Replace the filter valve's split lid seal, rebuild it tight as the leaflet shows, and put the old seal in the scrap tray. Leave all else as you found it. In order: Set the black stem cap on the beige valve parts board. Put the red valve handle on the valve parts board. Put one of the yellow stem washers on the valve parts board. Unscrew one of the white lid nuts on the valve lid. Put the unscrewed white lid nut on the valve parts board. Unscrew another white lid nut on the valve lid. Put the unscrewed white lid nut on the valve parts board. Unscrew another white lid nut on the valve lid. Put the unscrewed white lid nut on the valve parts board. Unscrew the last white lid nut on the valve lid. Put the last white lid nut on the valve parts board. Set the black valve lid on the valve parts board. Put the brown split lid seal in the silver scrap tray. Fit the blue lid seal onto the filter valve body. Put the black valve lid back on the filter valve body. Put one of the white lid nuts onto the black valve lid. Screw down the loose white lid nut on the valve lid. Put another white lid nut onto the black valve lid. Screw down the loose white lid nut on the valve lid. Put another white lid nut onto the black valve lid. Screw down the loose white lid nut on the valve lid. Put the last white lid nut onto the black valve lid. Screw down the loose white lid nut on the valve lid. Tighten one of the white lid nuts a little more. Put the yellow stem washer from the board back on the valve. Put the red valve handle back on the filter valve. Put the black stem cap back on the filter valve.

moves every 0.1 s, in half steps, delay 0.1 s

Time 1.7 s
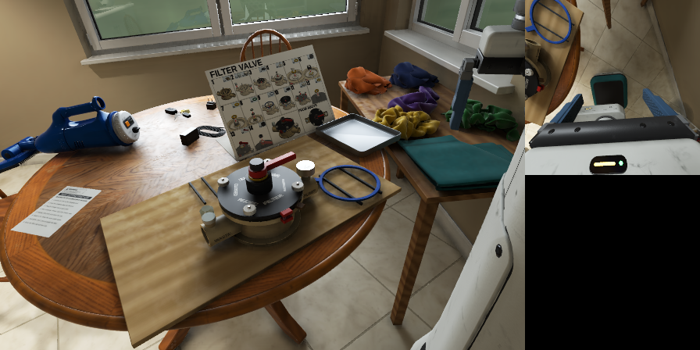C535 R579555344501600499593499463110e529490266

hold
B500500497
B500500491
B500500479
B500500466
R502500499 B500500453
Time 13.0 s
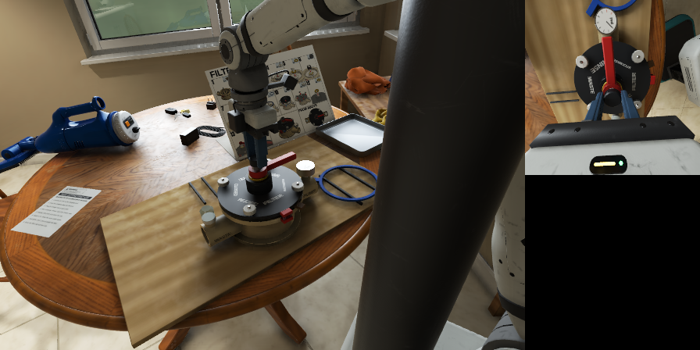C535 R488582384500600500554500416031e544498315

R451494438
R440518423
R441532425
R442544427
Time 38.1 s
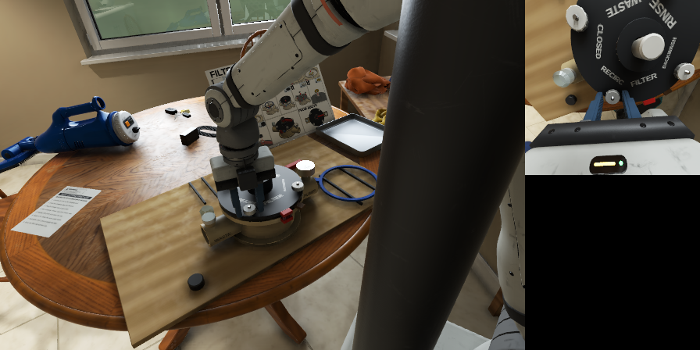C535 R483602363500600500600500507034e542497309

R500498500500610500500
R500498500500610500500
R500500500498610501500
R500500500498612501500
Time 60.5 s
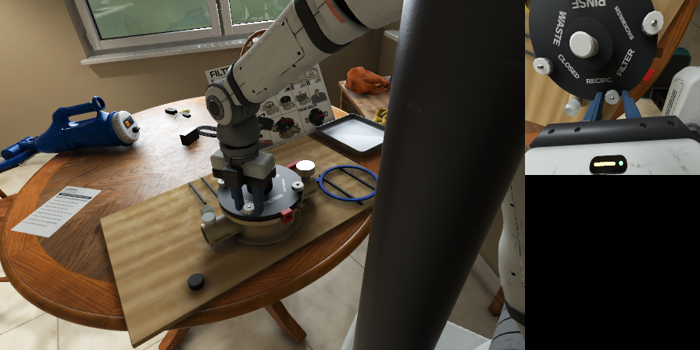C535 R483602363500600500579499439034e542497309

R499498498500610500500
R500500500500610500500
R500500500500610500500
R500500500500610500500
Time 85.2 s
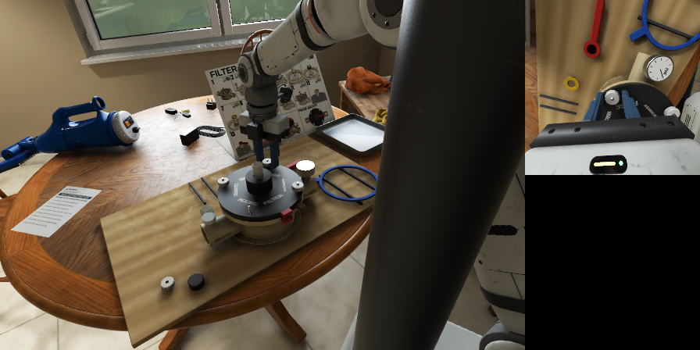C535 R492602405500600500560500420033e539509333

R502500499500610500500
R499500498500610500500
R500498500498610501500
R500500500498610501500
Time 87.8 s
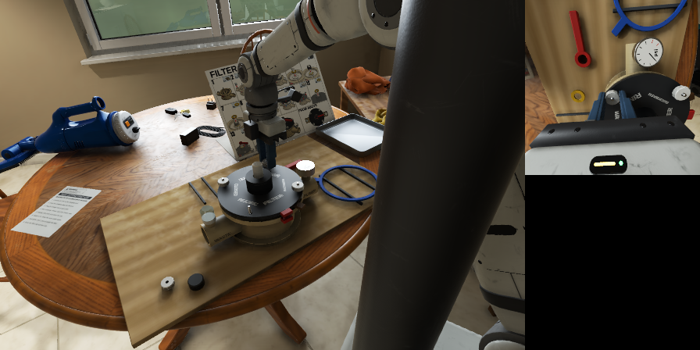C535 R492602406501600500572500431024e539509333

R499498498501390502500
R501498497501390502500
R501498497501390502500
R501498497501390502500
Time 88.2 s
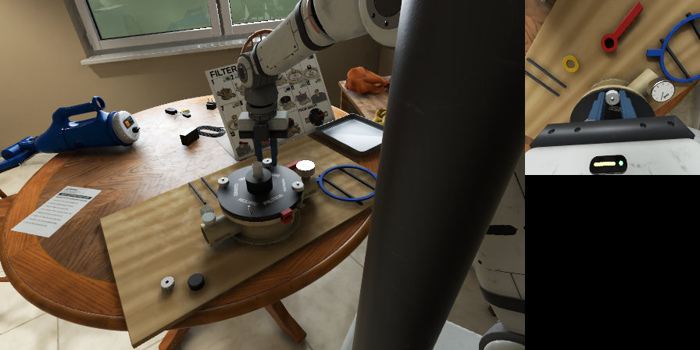C535 R492602406500600500600500507024e539509333

R501498497500390500500
R502498499500390500500
R502498499500390500500
R502498499500390500500
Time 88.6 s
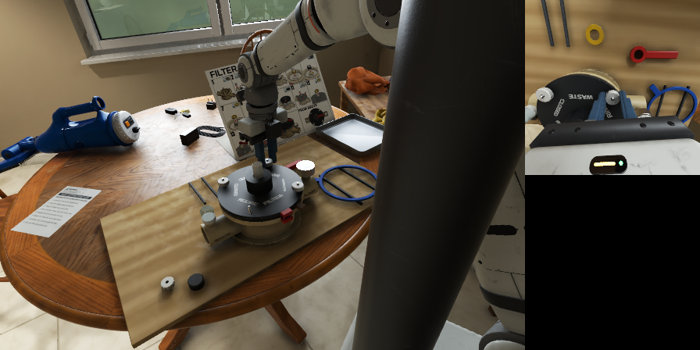C535 R492602406500600500553500585024e539509333

R502498499500390500500
R502498499502388499500
R502498499503388501500
R502498499503390501500
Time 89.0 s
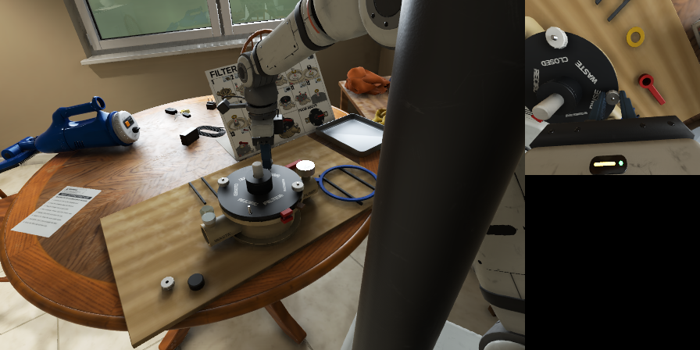C535 R492602405500600500483500598024e539509333

R502498499503390501500
R502498499503390501500
R502498499503390501500
R502498499501390502500
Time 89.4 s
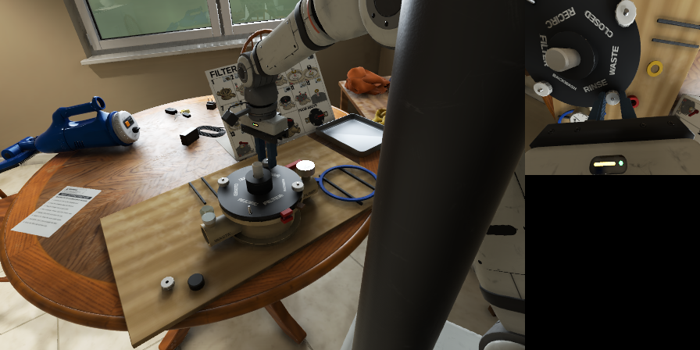C535 R492602405500600500410500544024e539509333

R502498499501390502500
R500498500501390502500
R500500500501396502514
R500500500501436502510
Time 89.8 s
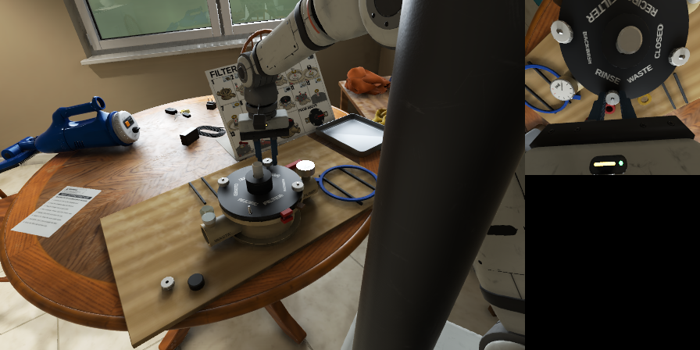C535 R492602405501600500405501470024e539509333

R500500500501478502500
hold
hold
hold
hold
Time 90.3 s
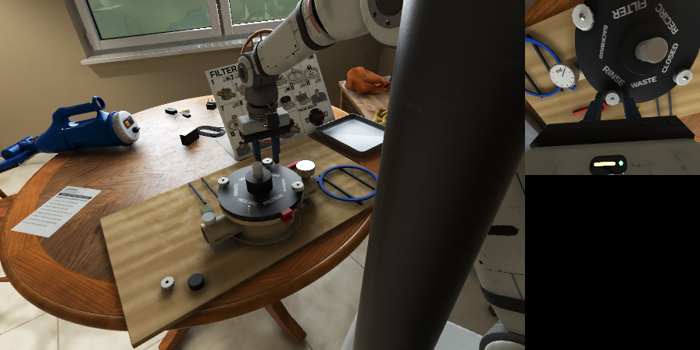C535 R492602405500600500406500466034e539508333

hold
R500498500500546500500
R500498500498592501500
R500500500498608501500
R500500500499610498500
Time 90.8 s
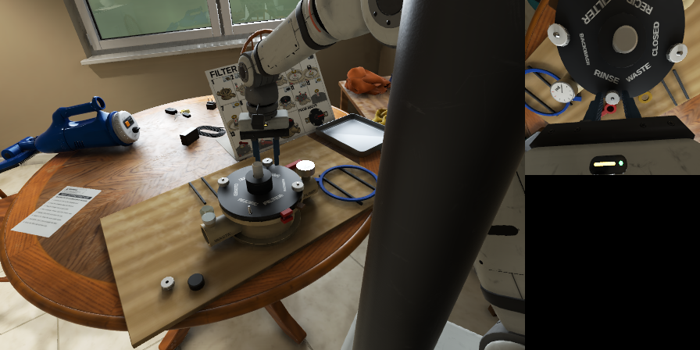C535 R492602405499600500402499520034e539508333

R500500500499610498500
R500500500500610500500
R502500499498610501500
R500500500498610501500
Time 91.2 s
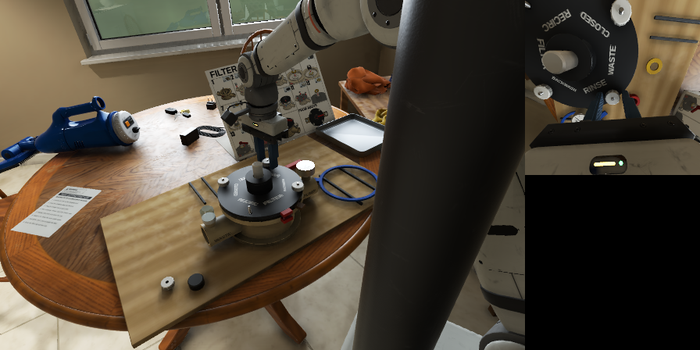C535 R492602405500600500449500586034e539508333

R500500500499612498500
R500500500499612498500
R500498500500610500500
R500498500500610500500
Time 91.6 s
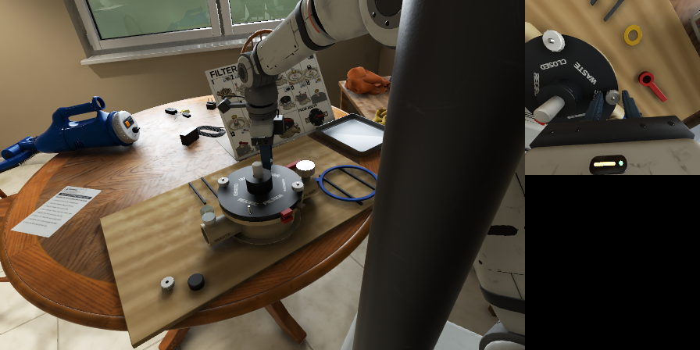C535 R492602405500600500530500596034e539508333

R500500500498610501500
R500500500498610501500
R500500500500610500500
R500500500500610500500
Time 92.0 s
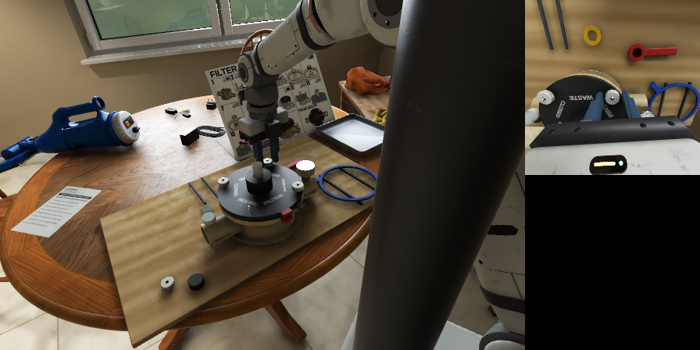C535 R492602405500600500595500533034e539508333

R500500500498610501500
R500500500498610501500
R500500500499610498500
R500500500499610498500
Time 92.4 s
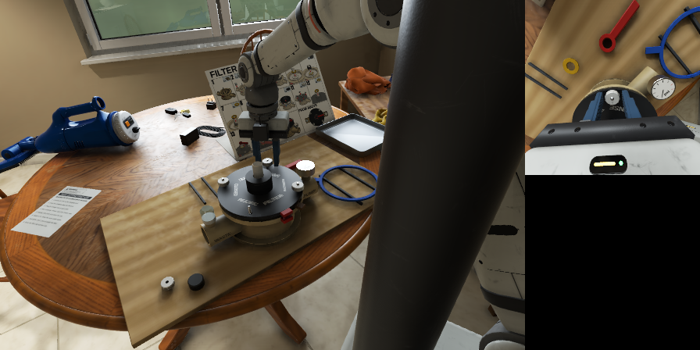C535 R492602405500600500592500461034e539509333

R500500500500610500500
R502498499500610500500
R500498500500610500500
R500500500500612500500
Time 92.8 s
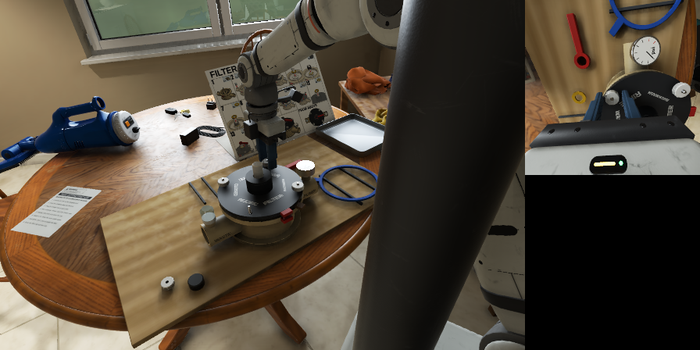C535 R492602405501600500523500403034e539509333

R500500500498612501500
R500500500498610501500
R500500500500610500500
R500500500500602500500
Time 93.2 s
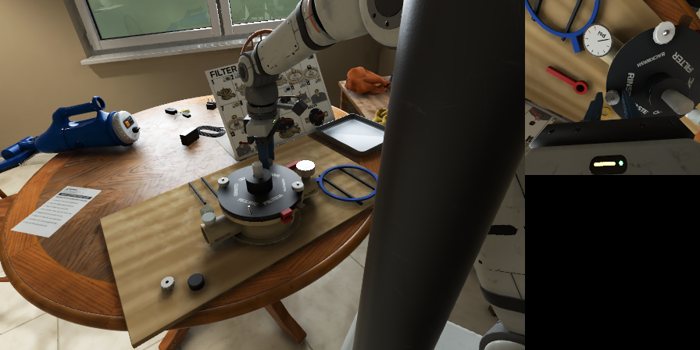C535 R492602405500600500444500417034e539509333

R500498500500564500500
hold
hold
R499500498500500500480
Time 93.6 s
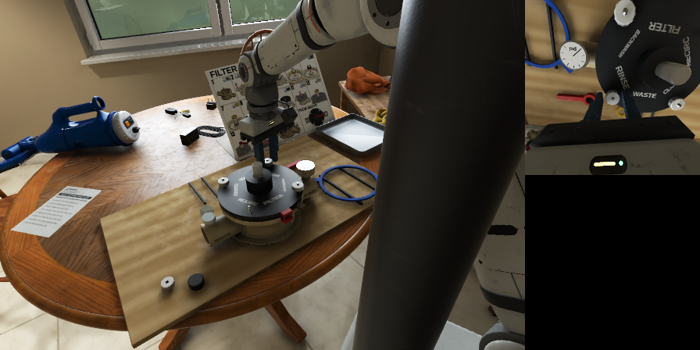C535 R492602405500600500429500429034e539509333

hold
hold
hold
hold
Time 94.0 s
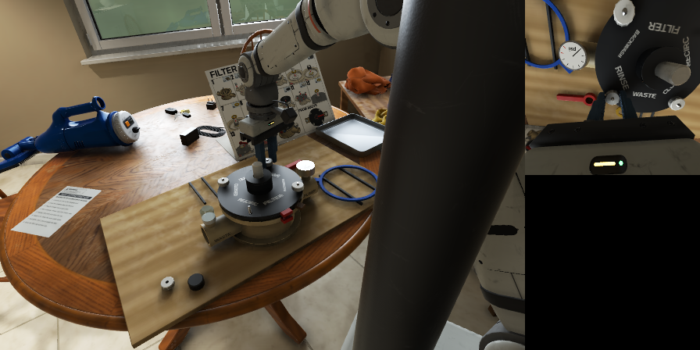C535 R492602405500600500429500429025e539509333

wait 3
R500500500500454500500
R500500500502406499500
R500500500502390499500
R500500500503390501500
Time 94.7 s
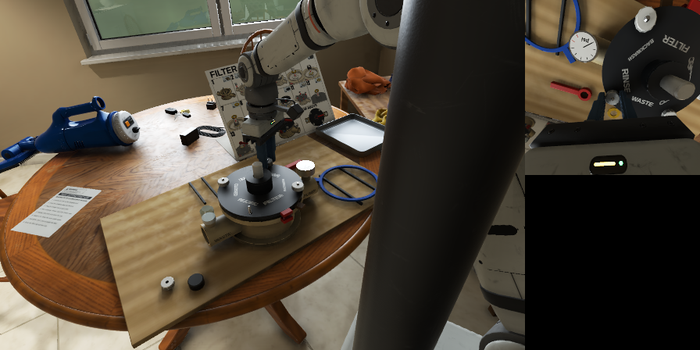C535 R492602405500600500467500406025e539509333

R500500500503390501500
R500500500502390499500
R500500500502390499500
R500500500503390501500
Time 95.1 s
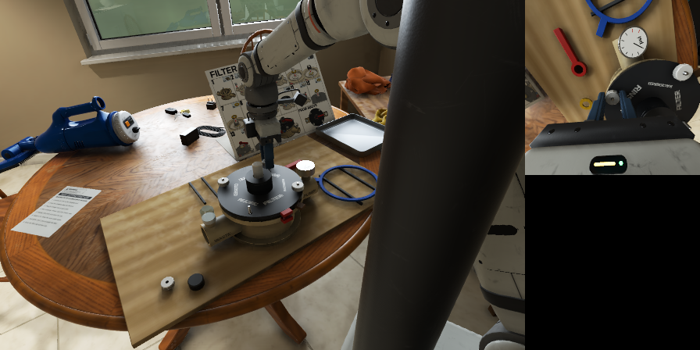C535 R492602405500600500547500412025e539509333

R500500500501390502500
R500500500501390502500
R502500499503388501500
R502500499503388501500
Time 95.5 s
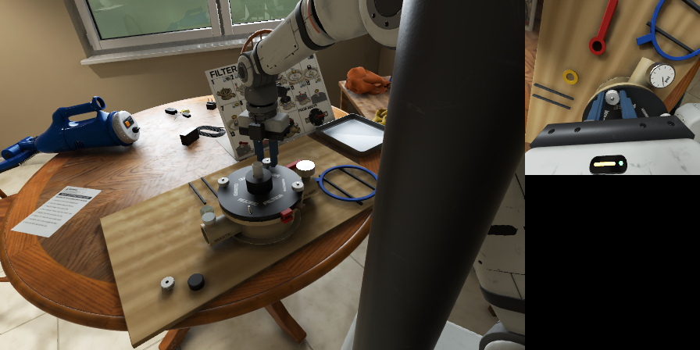C535 R492602406500600500597500476025e539509333

R502500499501390502500
R502500499500390500500
R502500499500390500500
R502500499500390500500
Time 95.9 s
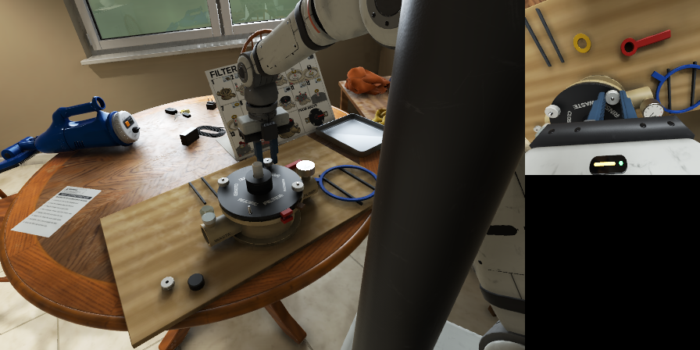C535 R492602405500600500583500556025e539509333

R502500499500390500500
R502500499501390502500
R502500499501390502500
R502500499500390500500
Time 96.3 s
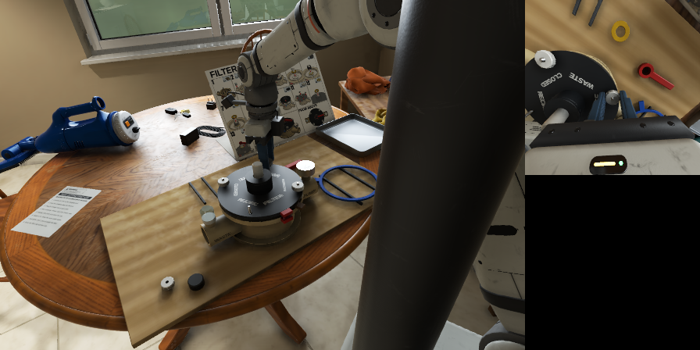C535 R492602405500600500514500599025e539508333

R502500499502390499500
R502500499502390499500
R502500499502390499500
R502500499503388501500
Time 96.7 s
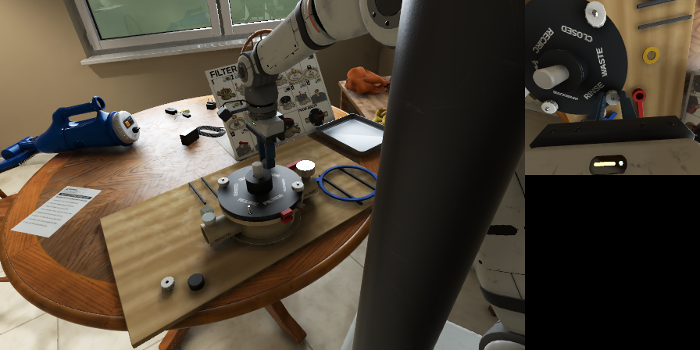C535 R492602405500600500429500570025e539509333

R502500499501388502500
R500500500501390502500
R500500500501390502500
R500500500501398502515
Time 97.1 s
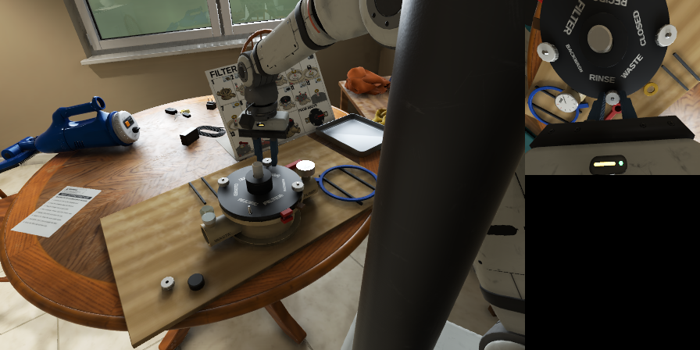C535 R492602405500600499400500504025e539509333

R500500500501436502508
R500500500501476502500
hold
hold
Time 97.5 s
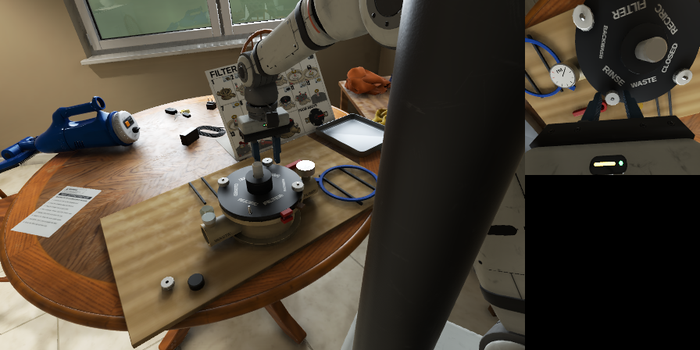C535 R492602405500600500406500465033e539509333

hold
hold
hold
R500498500500548500500
R500498500500594500500
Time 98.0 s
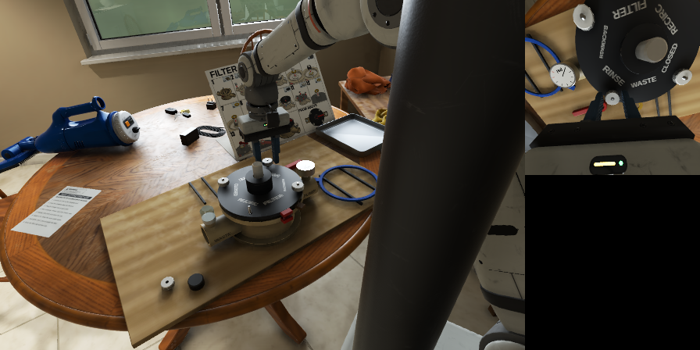C535 R492602405500600500402500479033e539508333

R500500500500608500500
R500500500499610498500
R500500500497610499500
R500500500498610501500
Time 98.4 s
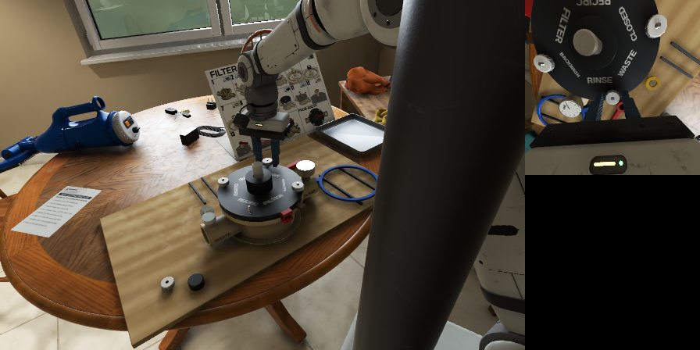C535 R492602405500600500425500566033e539509333

R502500499500610500500
R500500500500610500500
R500500500500610500500
R500500500497612499500
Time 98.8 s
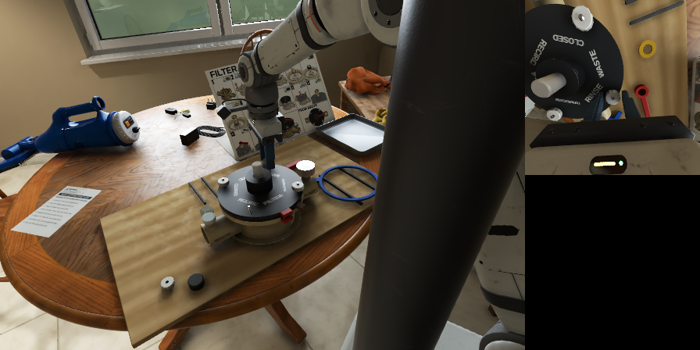C535 R492602405500600500488500599033e539508333

R500498500497610499500
R500500500500610500500
R500500500500610500500
R500500500500610500500
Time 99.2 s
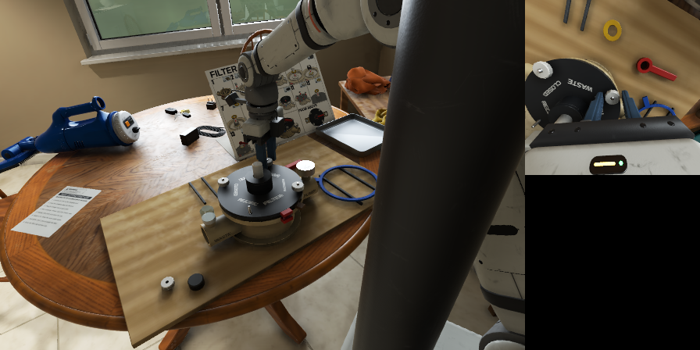C535 R492602405500600500566500576033e539508333

R500500500498610501500
R499500498498610501500
R500498500497610499500
R500500500499610498500
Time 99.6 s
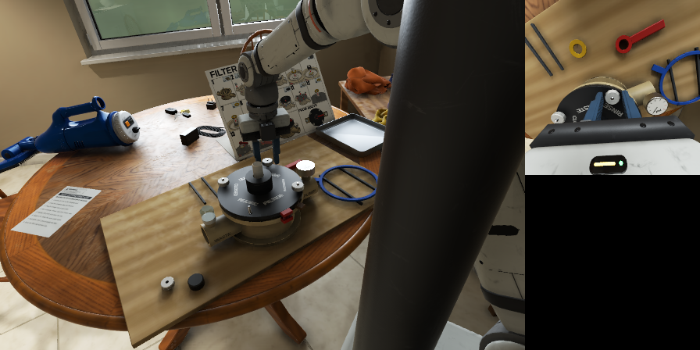C535 R492601405500600500600500492033e539509333

R500500500500612500500
R500500500500612500500
R500500500500610500500
R500500500500610500500
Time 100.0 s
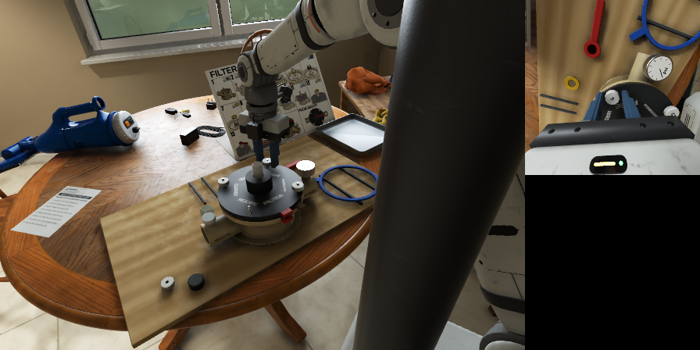C535 R492602405500600500560500420033e539509333

R502498499498610501500
R500498500498610501500
R500500500500610500500
R500500500500610500500
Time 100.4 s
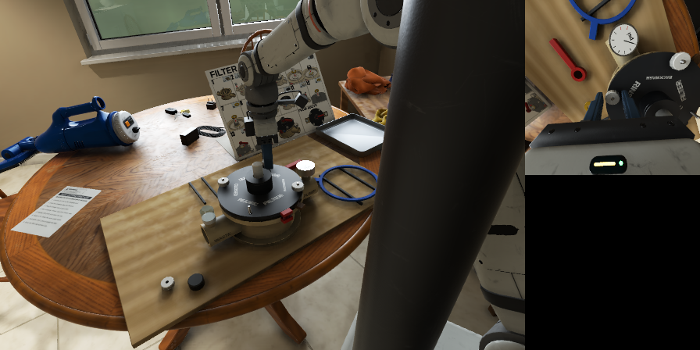C535 R492602405500600500492500400033e539508333

R500500500500610500500
R500500500500602500500
R500500500500564500500
hold
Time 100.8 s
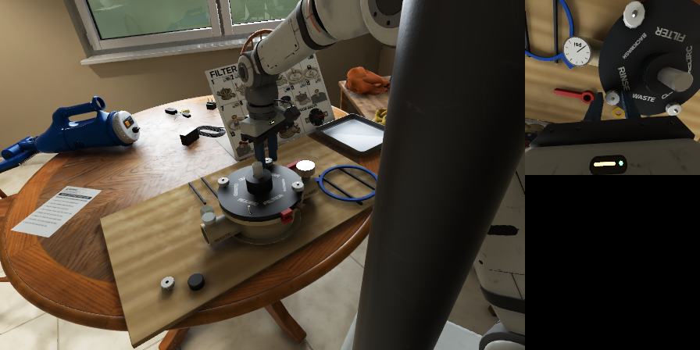C535 R492602405500600500430500428033e539508333

R500500500500504500500
R499500498500500500480
hold
hold
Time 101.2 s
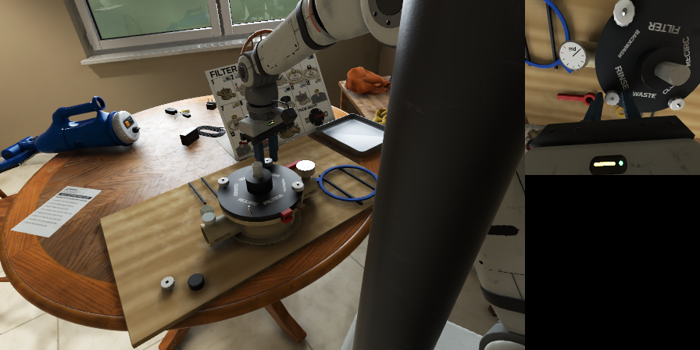C535 R492602405500600500429500429028e539508333

hold
hold
hold
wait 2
R500498500500456500500
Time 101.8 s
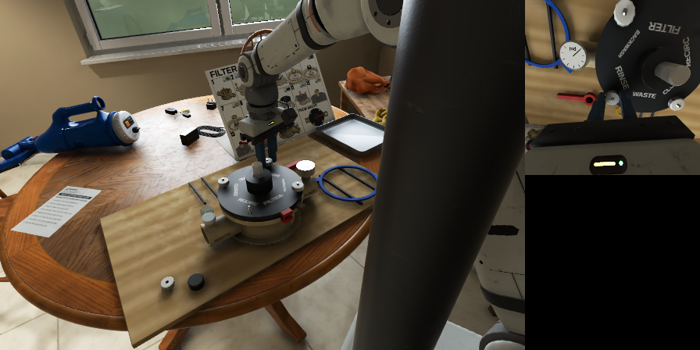C535 R492602405500600500432500426025e539508333

R500498500500414500500
R500498500500398500500
R500498500500396500500
R500498500500396500500
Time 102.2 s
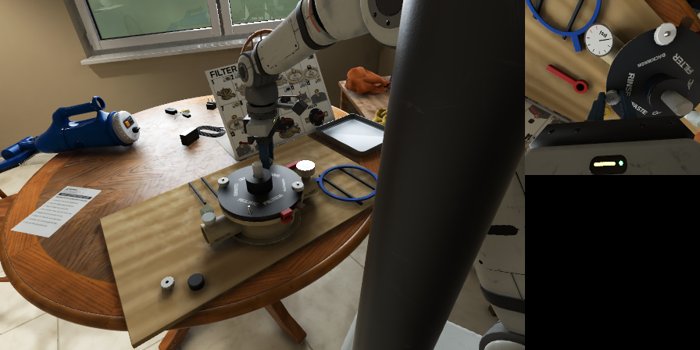C535 R492602405500600500493500400025e539509333

R500498500502396499500
R500498500503396501500
R500500500501396502500
R500500500501396502500
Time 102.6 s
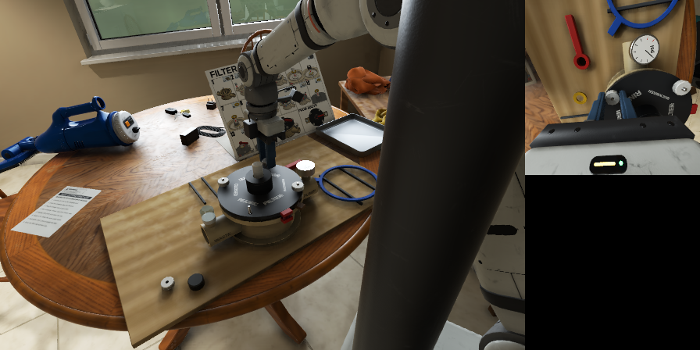C535 R492602405500600500573499431025e539509333

R500498500503396501500
R500498500501398502500
R500498500501398502500
R502498499501396502500
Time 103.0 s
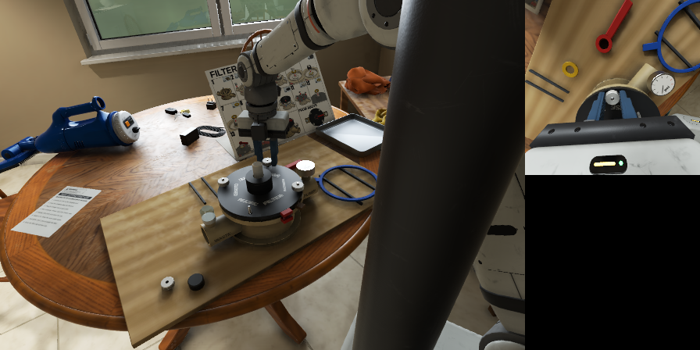C535 R492602406501600500600499502025e539509333

R502500499501396502500
R502498499501396502500
R502498499501396502500
R502498499500396500500
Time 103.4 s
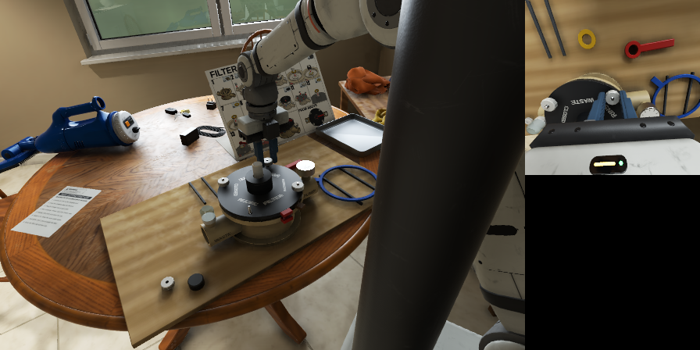C535 R492601405500600500576500565025e539508333

R502498499500396500500
R502498499500396500500
R502498499500396500500
R502498499501396502500
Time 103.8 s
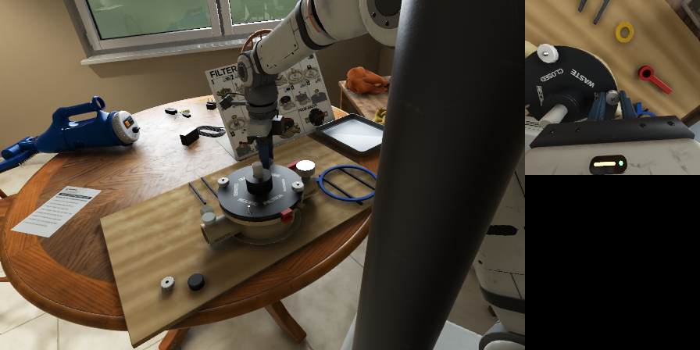C535 R492601405500600500507500600025e539509333

R502498499501404502500
R500496500502440499500
R500494500
hold
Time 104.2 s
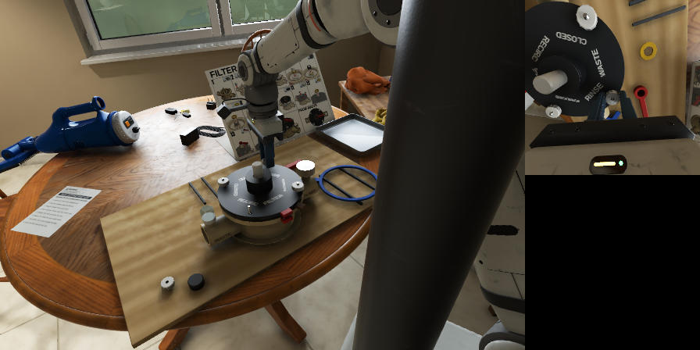C535 R492601405500600500462500592025e539508333

R500498500
hold
hold
R500482500
R501468502
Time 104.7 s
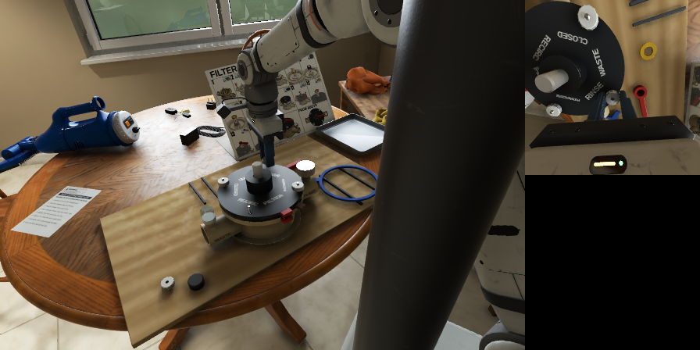C535 R492599405500600500462500593025e539508332

R502464512500512500500
R505470527500526500500
R506486537498532501500
R508500544498534501500
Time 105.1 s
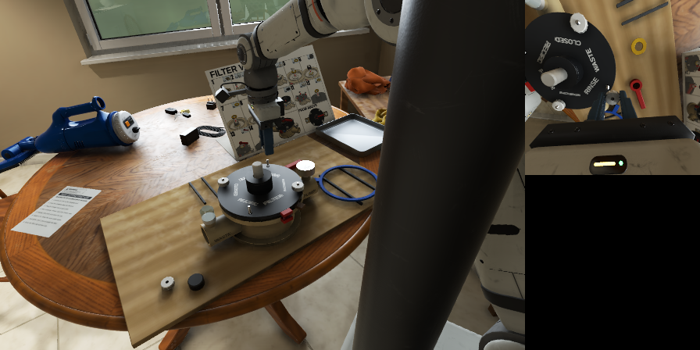C535 R493593412500600500480500598025e540509335

R507510546500536500500
R509512547500536500500
R508514545500536500500
R508518544500536500500
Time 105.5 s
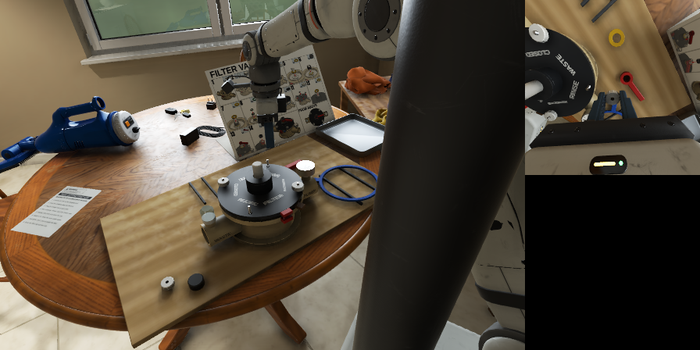C535 R495596422500600499508501600025e538515342

R508520544502536499500
R509520543502536499500
R507524542500536500500
R506526540500536500500
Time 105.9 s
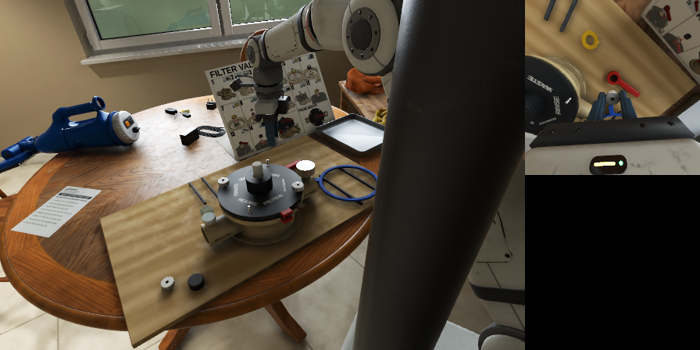C535 R496600430500600500532500595025e537521350

R506528537500536500500
R507528535500536500500
R507532535500536500500
R506534533500536500500
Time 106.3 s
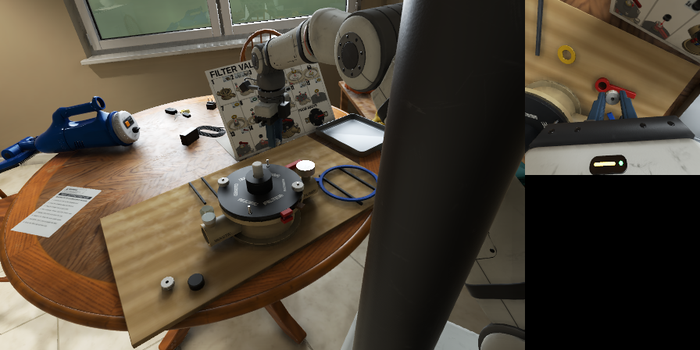C535 R498607438500600500557500583025e536529356

R505536531500536500500
R503538528500536500500
R503542523500536500500
R503544519502536499500
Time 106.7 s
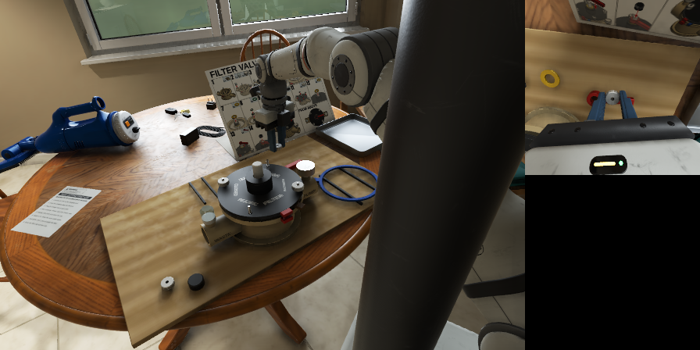C535 R499615444500600499577500564025e536537362

R502544512502536499500
R502546508501534502500
R502540504501526502500
R500532500500516500500
